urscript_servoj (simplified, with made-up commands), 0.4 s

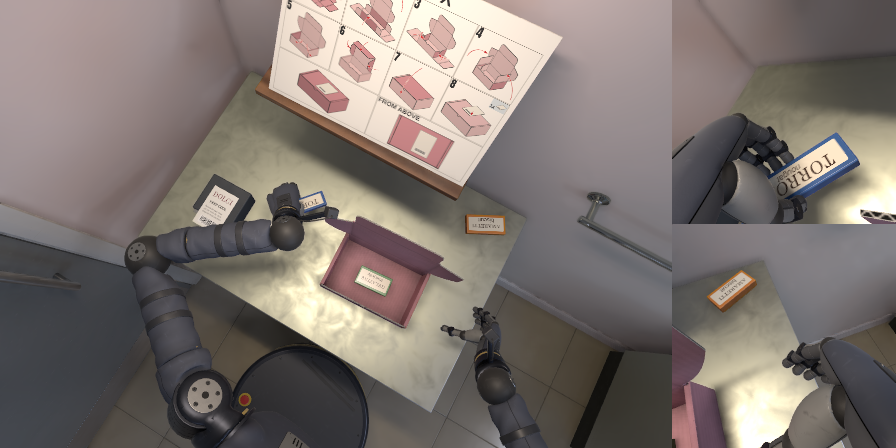R joints 106 41 -119 106 72 -42 116, 570 -85 113, -5 63 -77, 86 -37 -35, 90, tips 15 -6 124, 21 99 125, 4 100 125, -13 100 122, -28 99 105. L joints 55 70 -51 117 44 -100 98, 504 411 128, 10 -5 -99, -50 -87 -1, 34, tips 16 -20 124, 21 -69 126, 4 -69 125, -12 -68 122, -28 -66 110. Torso joints 635. Base. Camera 354 142 1231, 16 14 -98, 68 -73 0
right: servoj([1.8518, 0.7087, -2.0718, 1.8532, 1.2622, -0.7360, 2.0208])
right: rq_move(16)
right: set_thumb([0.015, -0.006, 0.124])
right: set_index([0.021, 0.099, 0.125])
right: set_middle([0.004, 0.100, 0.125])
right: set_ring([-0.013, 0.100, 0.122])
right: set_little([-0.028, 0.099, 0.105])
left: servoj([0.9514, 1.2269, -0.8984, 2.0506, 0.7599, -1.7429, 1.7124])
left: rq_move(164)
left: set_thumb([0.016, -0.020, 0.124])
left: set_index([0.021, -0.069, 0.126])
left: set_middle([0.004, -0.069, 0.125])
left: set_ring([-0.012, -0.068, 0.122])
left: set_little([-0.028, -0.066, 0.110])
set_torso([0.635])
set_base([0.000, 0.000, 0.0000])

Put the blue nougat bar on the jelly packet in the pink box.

right: servoj([1.8509, 0.7080, -2.0721, 1.8516, 1.2617, -0.7357, 2.0208])
left: servoj([0.8892, 1.2995, -0.8818, 2.3631, 0.8090, -1.7306, 1.7349])
left: rq_move(203)
left: set_thumb([0.016, -0.032, 0.122])
left: set_index([0.021, -0.063, 0.125])
left: set_middle([0.005, -0.066, 0.124])
left: set_ring([-0.012, -0.066, 0.121])
left: set_little([-0.028, -0.066, 0.109])
set_base([0.000, 0.000, -0.0004])
